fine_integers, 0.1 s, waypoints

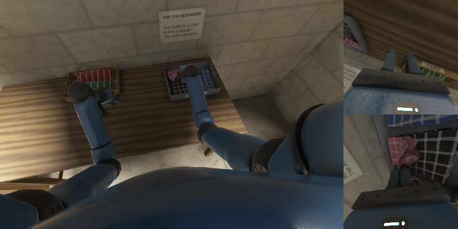R 733 -203 110, 69 2 -73, -73 -2 -69, 8. L 545 201 177, 37 -24 -90, 0 97 -26, 30. Base. Camera 94 -13 769, 47 -9 -88, -19 -98 0
73301,-20263,10977,-18056,17448,-6919,777,54527,20065,17679,-668,27360,-3620,3010,0,0,0

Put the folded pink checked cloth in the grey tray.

71592,-20318,9752,-18024,17212,-7034,549,54552,20039,17605,-687,27361,-3680,3010,-49,43,2
